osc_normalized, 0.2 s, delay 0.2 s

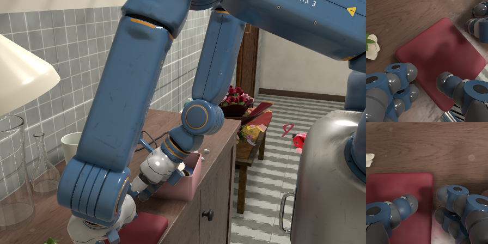R 498 142 862, 59 24 -77, 4 -96 -27, 20, tips 0 -22 115, 15 20 117, -15 20 117. L 482 288 871, 34 -53 -77, -60 -76 25, 20, tips 0 22 116, 15 -20 117, -16 -21 117. Camera 174 712 1263, 34 -88 -35, -93 -36 0

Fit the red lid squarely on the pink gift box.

[0.000, 0.000, 0.000, 0.000, 0.000, 0.000, 0.65, 0.000, 0.000, 0.000, 0.000, 0.000, 0.000, 0.000, 0.000, 0.000, 0.001, 0.002, -0.005, 0.000, 0.000, 0.000, 0.65, 0.000, 0.000, 0.000, 0.000, 0.000, 0.000, 0.000, 0.000, 0.000]
